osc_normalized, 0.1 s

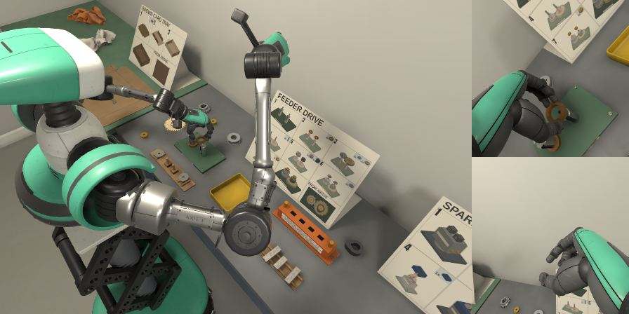R 493 -157 516, 17 77 -62, 98 -5 20, 10, tips 15 29 124, 15 64 125, 6 44 74, -10 41 66, -21 39 59. L 412 40 107, 1 -1 -100, -94 35 -1, 29, tips 15 -21 124, 24 -65 125, 6 -65 125, -10 -43 55, -22 -42 51. Base. Camera -30 -687 938, 43 51 -75, 76 -65 0

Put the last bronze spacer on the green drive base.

[0.000, 0.000, 0.000, 0.000, 0.000, 0.000, 0.80, 0.000, 0.000, 0.000, 0.000, 0.000, 0.000, 0.000, 0.000, 0.000, 0.000, 0.000, 0.000, 0.000, 0.000, 0.000, 0.009, -0.008, -0.053, 0.007, 0.008, 0.001, 0.71, 0.000, 0.000, 0.000, 0.000, 0.000, 0.000, 0.000, 0.000, 0.000, 0.000, 0.000, 0.000, 0.000, 0.000, 0.000, 0.000, 0.000, 0.000]
